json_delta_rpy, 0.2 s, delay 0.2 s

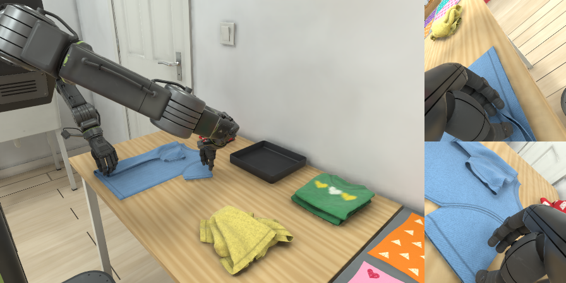R 533 -168 797, 0 0 -100, 25 97 0, 30, tips 12 18 104, 17 60 105, 3 61 105, -11 61 102, -24 63 92. L 246 47 789, 0 0 -100, -13 99 0, 17, tips 13 -24 104, 17 -54 105, 3 -54 105, -11 -54 102, -23 -54 92. Base. Camera -44 -885 1311, 58 70 -42, 77 -64 -1

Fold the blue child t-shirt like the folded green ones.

{"left": {"position": {"x": 1.2, "y": -16.0, "z": 5.1}, "rotation": {"roll": 0.0, "pitch": 0.0, "yaw": -0.3}, "grip": 0.37, "little": {"little_x": -0.2, "little_y": -1.2, "little_z": 0.0}}}
